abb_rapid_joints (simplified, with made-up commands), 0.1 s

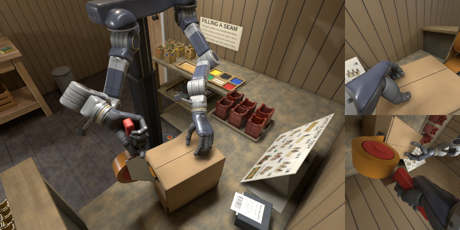R joints 71 49 -19 86 72 -89 -150, 509 -535 439, 94 -30 -18, 18 85 -50, 0, tips 49 72 96, 23 53 124, 5 31 80, -9 27 77, -19 29 75. L joints -27 60 -52 49 26 -47 57, 525 -311 252, -5 -44 -90, -93 35 -11, 49, tips 15 -14 124, 21 -78 125, 3 -78 125, -13 -80 121, -27 -81 109. Torso joints 743. Base. Camera 790 -709 862, -50 54 -67, 76 65 -3
T_ROB_R: MoveAbsJ [70.7,49.3,-18.8,85.9,71.8,-89.4,-150.1], v10, fine, tool0;
T_ROB_R: g_MoveTo 0.0;
T_ROB_R: Set_thumb [49.3,72.0,96.0];
T_ROB_R: Set_index [23.2,52.8,124.0];
T_ROB_R: Set_middle [5.2,30.5,79.6];
T_ROB_R: Set_ring [-8.8,27.3,77.2];
T_ROB_R: Set_little [-19.0,28.8,74.7];
T_ROB_L: MoveAbsJ [-27.3,60.2,-51.8,48.5,26.1,-46.8,56.7], v10, fine, tool0;
T_ROB_L: g_MoveTo 49.1;
T_ROB_L: Set_thumb [15.2,-14.2,124.3];
T_ROB_L: Set_index [21.1,-78.3,125.0];
T_ROB_L: Set_middle [3.5,-78.3,124.7];
T_ROB_L: Set_ring [-12.6,-80.4,121.3];
T_ROB_L: Set_little [-27.3,-80.7,109.4];
Set_torso [743.1];
Set_base [0.0,0.0,0.0];

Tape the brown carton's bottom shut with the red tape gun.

T_ROB_R: MoveAbsJ [70.1,51.8,-18.2,85.8,72.7,-90.6,-147.0], v150, fine, tool0;
T_ROB_R: Set_thumb [44.4,88.1,79.9];
T_ROB_R: Set_index [24.1,52.0,123.8];
T_ROB_R: Set_middle [5.4,29.3,75.3];
T_ROB_R: Set_ring [-9.0,25.6,73.2];
T_ROB_R: Set_little [-17.5,27.4,69.3];
T_ROB_L: MoveAbsJ [-27.5,59.9,-51.8,47.6,26.5,-46.5,56.5], v80, fine, tool0;
T_ROB_L: g_MoveTo 50.2;
T_ROB_L: Set_thumb [13.0,-13.2,123.6];
T_ROB_L: Set_index [21.1,-78.1,125.0];
T_ROB_L: Set_middle [3.5,-78.4,124.7];
T_ROB_L: Set_ring [-13.6,-77.6,121.4];
T_ROB_L: Set_little [-27.4,-80.5,109.4];
